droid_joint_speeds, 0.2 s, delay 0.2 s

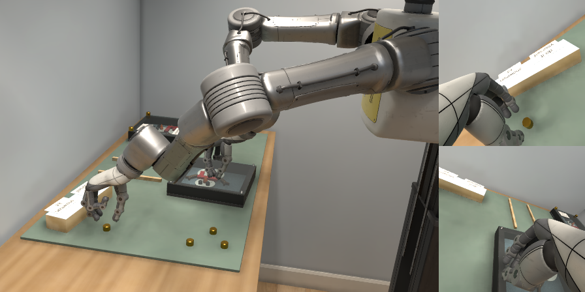R joints 86 26 -101 110 -133 87 -38, 508 -19 104, 6 10 -99, 88 -47 1, 5, tips 17 40 134, 26 61 136, 7 61 135, -11 44 71. L joints 72 47 -106 87 31 -40 96, 744 209 59, 1 0 -100, -100 0 -1, 30, tips 15 -28 134, 26 -74 135, 6 -74 136, -11 -44 71. Torso joints 803. Base. Camera 353 1172 635, 12 -93 -35, -99 -15 6

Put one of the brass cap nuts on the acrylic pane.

[0.00, 0.00, 0.00, 0.01, 0.00, 0.01, 0.01, 0.95, 0.000, 0.000, 0.000, 0.000, 0.000, 0.000, 0.000, 0.000, 0.000, 0.000, 0.000, 0.000, -0.12, -0.11, 0.03, -0.17, -0.08, 0.05, 0.01, 0.71, 0.000, 0.000, 0.000, 0.000, 0.000, 0.000, 0.000, 0.000, 0.000, 0.000, 0.000, 0.000, 0.000, 0.000, 0.000, 0.00]
